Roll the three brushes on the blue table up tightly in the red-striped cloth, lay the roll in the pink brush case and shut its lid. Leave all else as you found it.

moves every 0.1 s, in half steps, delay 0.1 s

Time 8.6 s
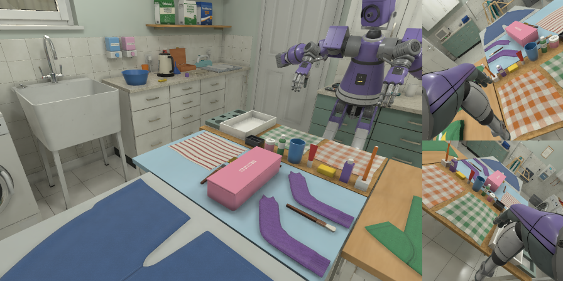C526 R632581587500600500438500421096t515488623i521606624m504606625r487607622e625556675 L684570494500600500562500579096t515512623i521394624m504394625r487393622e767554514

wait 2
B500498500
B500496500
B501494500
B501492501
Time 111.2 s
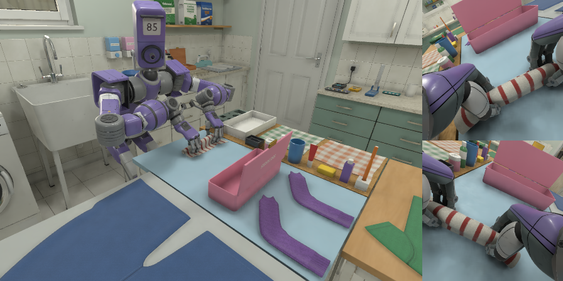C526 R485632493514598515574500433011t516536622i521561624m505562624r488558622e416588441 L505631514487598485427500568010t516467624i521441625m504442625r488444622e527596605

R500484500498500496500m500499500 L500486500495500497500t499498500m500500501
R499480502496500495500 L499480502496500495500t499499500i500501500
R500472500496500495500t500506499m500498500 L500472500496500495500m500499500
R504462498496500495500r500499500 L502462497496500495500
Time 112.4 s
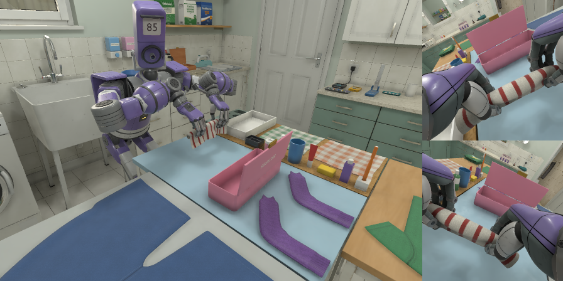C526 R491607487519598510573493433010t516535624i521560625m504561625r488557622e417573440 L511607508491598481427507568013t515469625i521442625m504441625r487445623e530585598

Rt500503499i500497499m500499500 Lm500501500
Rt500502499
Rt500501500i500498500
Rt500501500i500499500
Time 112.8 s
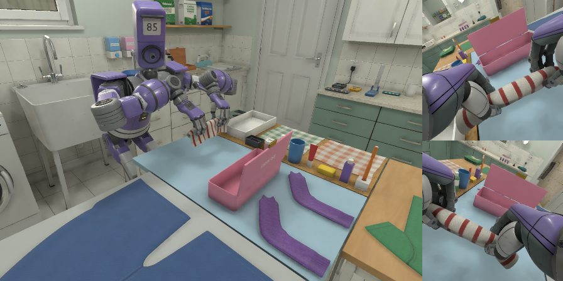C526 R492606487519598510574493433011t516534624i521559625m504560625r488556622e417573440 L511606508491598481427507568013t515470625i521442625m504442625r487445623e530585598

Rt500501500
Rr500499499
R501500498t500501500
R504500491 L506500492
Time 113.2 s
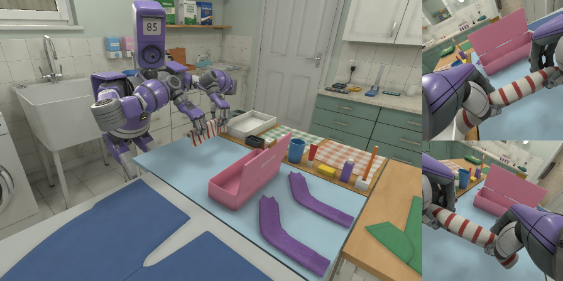C526 R492606487519598510574493433011t516533624i521559625m504560625r488555622e417573440 L511606508491598481427507568012t515470625i521442625m504442625r487445623e530585598

R509502480 L511502481
R518504459t500501500 L518504459500498500500
R527504439502500501500 L526504440
R533504426502498501500r500499500 L532504428502498501500
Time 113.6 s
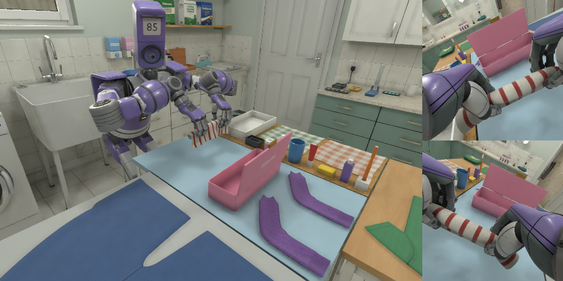C526 R494607481519598510574493433012t516533624i521559625m504560625r488555621e413575439 L514607502491598481426507567012t515470625i521442625m504442625r487445623e530586592

R535506423 L534504424e500496440
R537506421500498500500e483502496 L534506421500498500500e496494437
R537504421 L534506421500498500500
R537504421500500500500 L535504423
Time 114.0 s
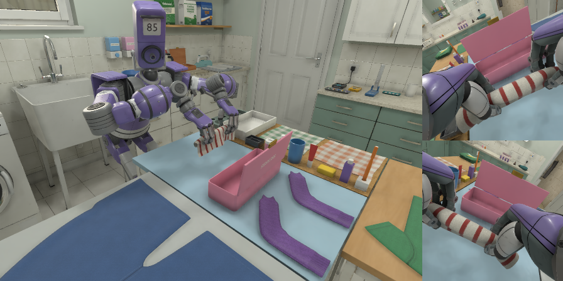C526 R502608465517598511575494434012t516533625i521559625m504560625r487555622e410576438 L521608486490598482426505567012t515470625i521442625m504442625r487445623e529586578

R535506423502500501500 L535506423500498500500
R537506421502498501500 L537506421
R535506423 L535506420500498500500
R537506421e517498504 L537504421500498500500
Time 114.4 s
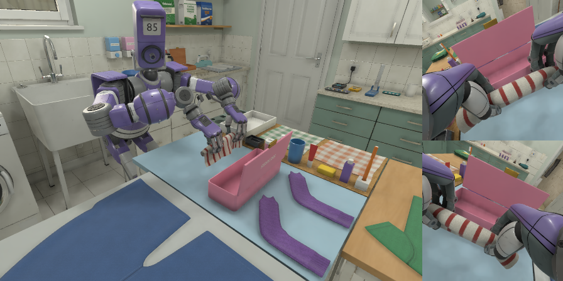C526 R509609449516598513575496434012t516533625i521559625m504560625r487554622e411578439 L529609470490598483425504566012t515470625i521442625m504442625r487445623e526585564

R537504424500500500500 L536504425500498500500
R538504434502500501500 L536506435500498500500e474484442
R538508444502500501500 L538508444501498503500
R536514457502500504500 L537512455502498504500
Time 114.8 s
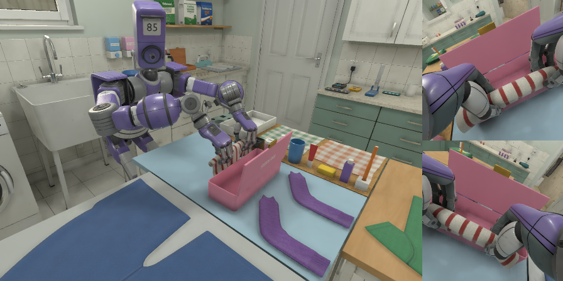C526 R517610433515598514576498435012t516533625i521559625m504560625r487554622e418577441 L536611455489598484424502566012t515470625i521442625m504442625r487445623e520582551

R535518466504500505500 L535518466502500504500
R531524475506500506500 L528524476504500505500
R524530482507500507500 L522532481507500507500
R516536487507500507500 L515536486507500507500
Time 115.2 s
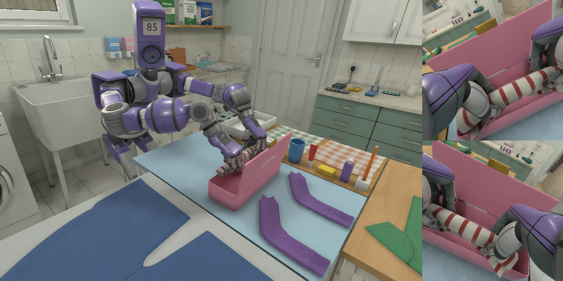C526 R524615427511598518576503435012t516533625i521559625m504560625r487554622e427579445 L543615448484598487425497566012t515469625i521442625m504442625r487445623e515581542

R510538492506500506500 L508536491506498506500
R505536496504500505500 L505536496504498505500
R504532498502500504500 L504532498504500505500
R504530498502500504500 L501530498
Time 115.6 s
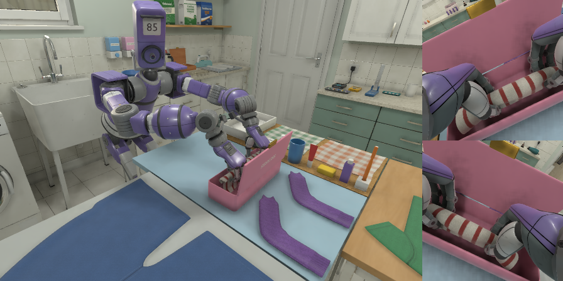C526 R526622425506597522576509435012t516533625i521559625m504560625r487554621e431581447 L544622447480598491425491565012t515469625i521442625m504442625r487445623e511583538

R501528498 L501528498502500501500
R500524500 L501526498
R500520500 L500520500502498501500
R500516500502500501500 L500516500
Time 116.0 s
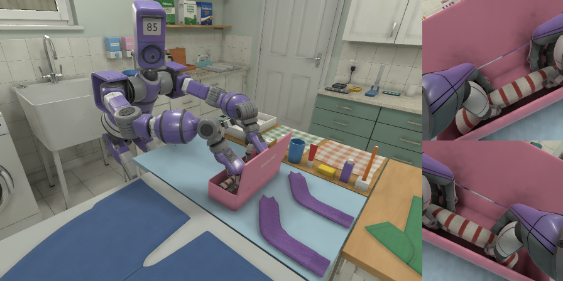C526 R526628425505597522576511435012t516533625i521559625m504560625r487554621e432584448 L544628447479597492425489565012t515469625i521442625m504442625r487446623e509585537

R500512500 L500512500
hold
R500504500
hold
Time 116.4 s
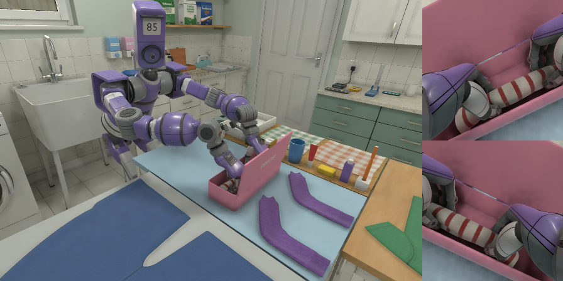C526 R526630425504597523576512436012t516533625i521559625m504560625r487554621e432584448 L544630447478597492425488565013t515470625i521442625m504442625r487446622e509585536

hold
hold
Rt499499499i500501500m499502500r500503500 Lt500499499i500498500m500498500r500499499
R501502498t499495500i500506501m499506501r500509501 L503502499t500503500i500493501m500493501r500492500
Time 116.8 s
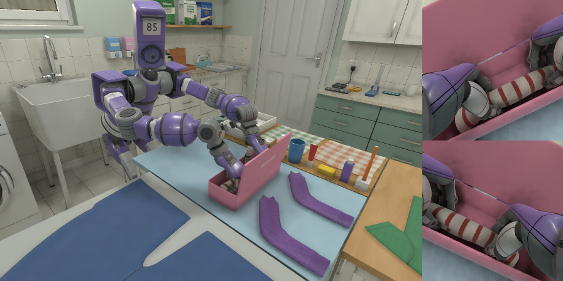C526 R526630425504597523576512436012t515532625i521559625m504560625r487555621e432584448 L544630447478597492425488565013t515470625i521442625m504442625r487446622e509585536

Rt500492500i500510500m500509501r500514500 Lt500506499i500489500m500489500r501490500
Rt500493500i500509500m500508500 L501500498500502500500t500506500i500490500m500491500r500487500
Rm500507500r500510500
Rm500505500r500505500 Lr500494500
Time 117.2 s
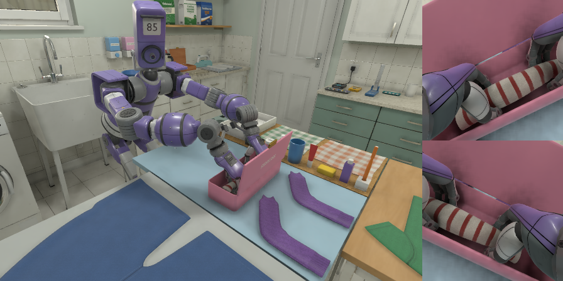C526 R526630425504597523576512436028t515525624i521569625m504568625r488568621e432584448 L545630447478597493425488565030t515476624i521431625m504431625r487432622e509585536

Rt500498500m500504501r500504500 Lr500497500
Rt500498500m500503501
Rt500498500
R501502498t500498500 L501500498
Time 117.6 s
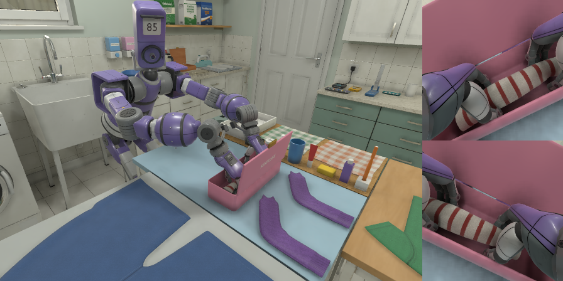C526 R526630425504597523576512436031t515525624i521570626m504570625r488571621e432584448 L545630447478597493425488565031t515476625i521430625m504431625r487430622e509585536

R504502498 L502500497
R504500498t500498501 L503500495
R502496497t500500501m500502501r500500501 L504496498
R502490497t500501500 L504490498
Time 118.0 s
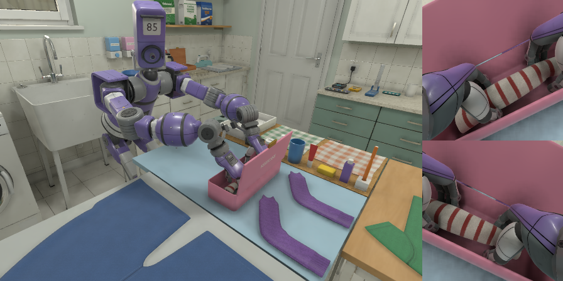C526 R526630425504597523576512436033t515522625i521570626m504571625r488572621e433584448 L545630446478597493425488565031t515476625i521430625m504431625r487430622e508584535

R502482497498500499500m500500501r500499500 L503480499498500499500
R501474498m500498500e497480498 L501474498
R500464500496500495500 L500464500496500495500
R499450502492500490500 L497452501492500490500
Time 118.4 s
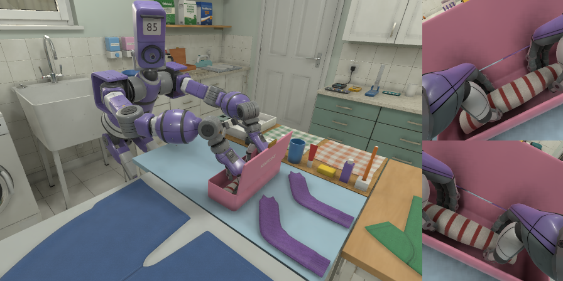C526 R527624424506597522576510435031t515524624i521570626m504571626r488571622e433581448 L546624446480597491425490565031t515476625i521430625m504431625r487430622e509582535

R499440502487500487500 L499440502487500487500e536488536
R499430502487500484500 L499432502486500485500
R499442502488500485500 L499440502487500487500
R497458501491500489500 L498460503491500489500
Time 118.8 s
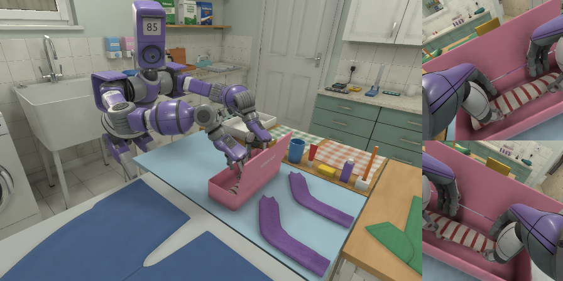C526 R527612424516598513576496435031t515524624i521570626m504570626r488571622e427577444 L546612446490598483425504565031t515476625i521430625m504431625r487430622e515580542

R500480500 L499480502
R502492501 L500492500
R500500500
hold
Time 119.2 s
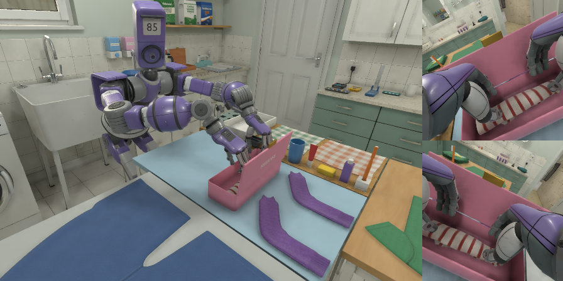C526 R527609424518598511576493435031t515524624i521570626m504570626r488571622e426577444 L546609446492598481425507565031t515476625i521430625m504431625r487430622e516579544

Rt500498500i500501500m500501500r500501500 Lt500501500i500499500m500498500r500499500
R501488503497502498500t500495500i500504500m500504500r500504500 L496494509498498496500t500507500i500493500m500493500r500493500
R501472506491502496500t500496500 L492488523497498491500t500512500i500488500m500487500r500488500
R501442513483502493500 L481476545495498482500t500513500i500488500m500488500r500488500
R504416519475502490500e494460498 L471468568492500476500m500492500
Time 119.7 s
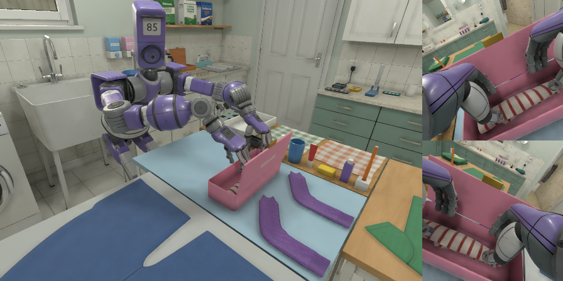C526 R527605425520598506575489435039t515520624i521574626m504574626r488574622e425575443 L545607449497598479424512564048t515484625i521421626m504421625r487421622e520580550

R510406517470502487500e499456502 L460466581493500478500
R517410507468502486500e501462506 L452470588496500488500
R536432486472502481500 L447474590501500496500
R553460461477502480500 L443478587
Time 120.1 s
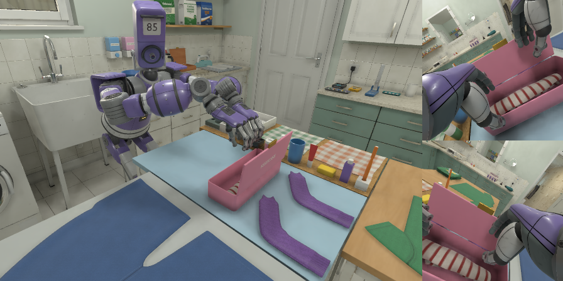C526 R530586426529595486572468438039t515520624i521574626m504574626r488575622e425567445 L537600465510596474427525563059t515491625i521416625m504416625r487416622e527581567

R560498451482502483500 L441482588505500503500e517490560
R551524457489500488500 L445482581506500506500e512484549
R530542474493500493500 L455484566
R507546493 L471488543
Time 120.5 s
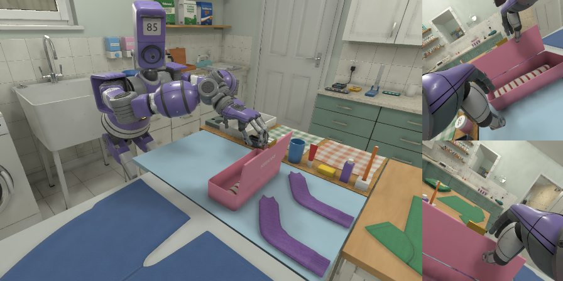C526 R542586417539589476568454442039t515520624i521574626m504574626r488575622e432571448 L525596483509597476426522564060t515491625i521416625m504416625r487416622e530579578

R483540515502500501500e477518487 L484496523503500502500
R460528534505500503500e460506478
R445534545507500507500m500496499
R438544552508500510500i500496499m500494499
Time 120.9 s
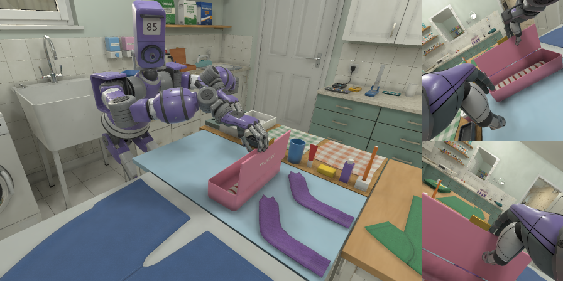C526 R537589422541588475567453442044t515520624i521578626m504579626r488576622e425573444 L522595487508597477426521564060t515491625i521416625m504416625r487416622e530579579

R440558549509500511500i500495499m500493499
R445570545511500512500m500493500
R454574539509500511500i500498500m500497500e465520488
R457564539508500510500i500500501
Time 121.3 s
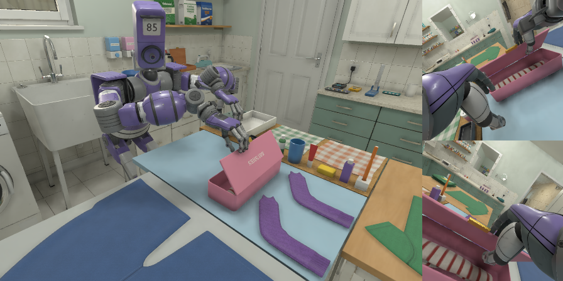C526 R525600432536591479569459440038t515519624i521573625m504572625r488575621e416577440 L522596487508597477426521564060t515491625i521416625m504416625r487416622e530578579

R465564530i500501500m500501500
R477562520506500506500i500501500
R486552510i500501500
R494538506m500501500
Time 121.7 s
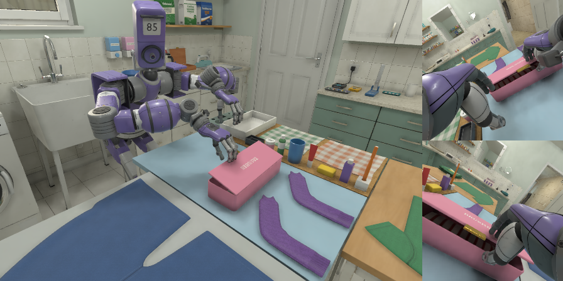C526 R518612437532593482571464439039t515519624i521574625m504573625r488575621e412582439 L522595487508597477426521564060t515491625i521416625m504416625r487416622e530578579

R498530503502500501500
R498530503m500501501
R499532502
R500534500504498505500
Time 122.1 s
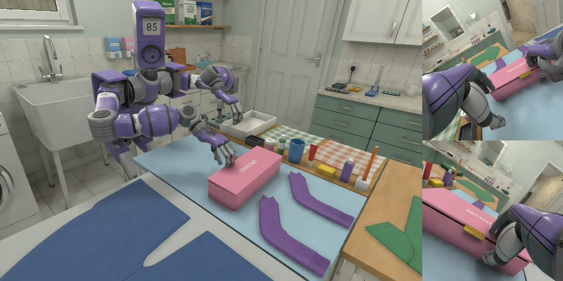C526 R517616438533593481570463439041t515519624i521574625m504576624r488575621e412584439 L522595487508597477426521564060t515491625i521416625m504416625r487416622e530578579

Rm501497502
Rm501497503
Rm501497503
Rm500496503
Rm500496503
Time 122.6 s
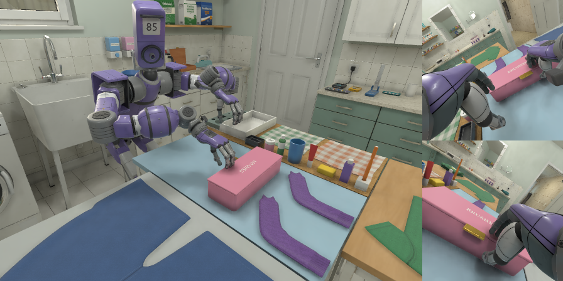C526 R517616438533592480570462440040t515519624i521574625m504575625r488575621e412584439 L522595487508597477426521564060t515491625i521416625m504416625r487416622e530578579

hold
hold
L503502495
hold
Rm500496502
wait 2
R500520500t500495500i500505500m501501502r500505500e504494501
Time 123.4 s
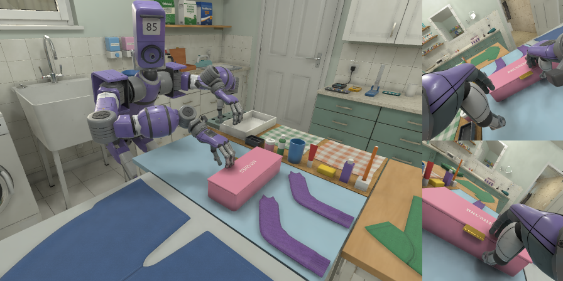C526 R517616438533592480570462440040t515519624i521574625m504575625r488575621e412584439 L522595487508597477426521564060t515491625i521416625m504416625r487416622e530578579

R499508502t500489500i500510500m501508503r500511500
R493486503507500504500t500485500i500514500m501513502r500514500 L503502499
R483462503507500504500t500489500m501515501
R459444504508500503500m500510499
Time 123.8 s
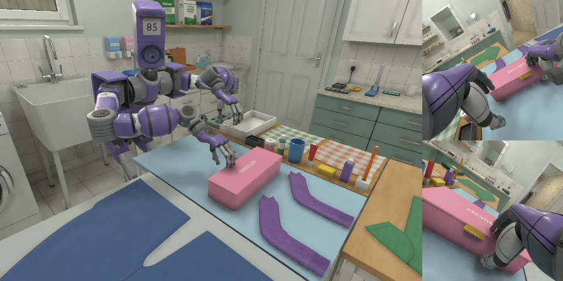C526 R516615438531594483571465439063t515508624i521586625m505585628r488587622e411581439 L522595487508597477426521564060t515491625i521416625m504416625r487416622e530578579

R432444507509498504500m499503498
R413450507510498507500m499499498e426468488
R403454507510498507500e418466493
R401454508510498507500
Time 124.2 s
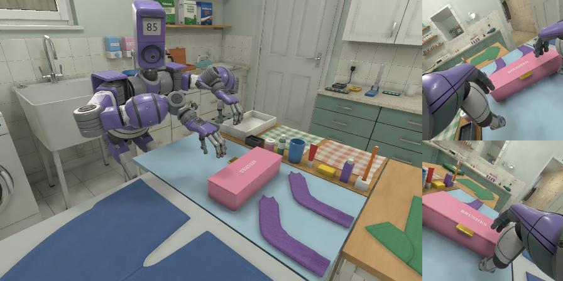C526 R501603440528595488573471438070t515504624i521589625m504590625r488589622e396575436 L522595487508597477426521564060t515491625i521416625m504416625r487416622e530578579

R408460508512500508500
R429470505510500507500
R453480502
R477490502
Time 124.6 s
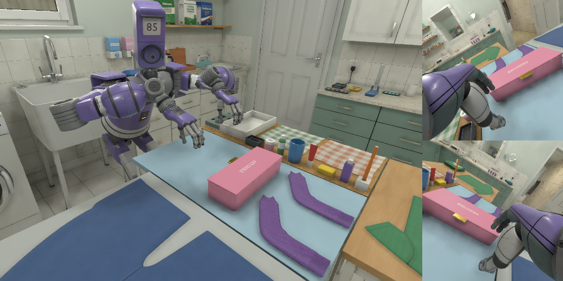C526 R484596441524597495574478436070t515504624i521589625m504589625r488589622e383572437 L522595487508597477426521564060t515491625i521416625m504416625r487416622e530578579

R493496500502500501500
hold
hold
hold
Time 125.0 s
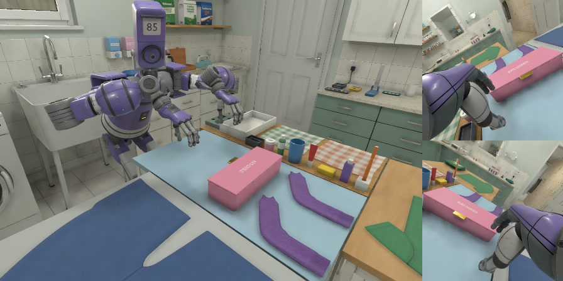C526 R483595442524597496574479436070t515504624i521589625m504589625r488589622e382572437 L522595487508597477426521564060t515491625i521416625m504416625r487416622e530578579

hold
hold
hold
hold
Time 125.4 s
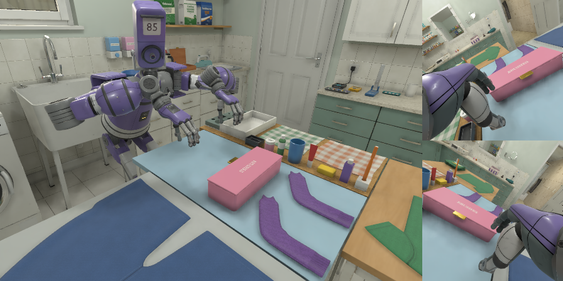C526 R483595441524597496574479436070t515504624i521589625m504589625r488589622e382572437 L522595487508597477426521564060t515491625i521416625m504416625r487416622e530578579

hold
hold
hold
hold
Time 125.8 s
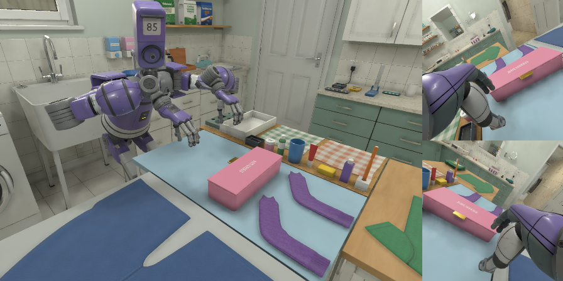C526 R483595441524597496574479436070t515504624i521589625m504589625r488589622e382572437 L522595487508597477426521564060t515491625i521416625m504416625r487416622e530578579

done
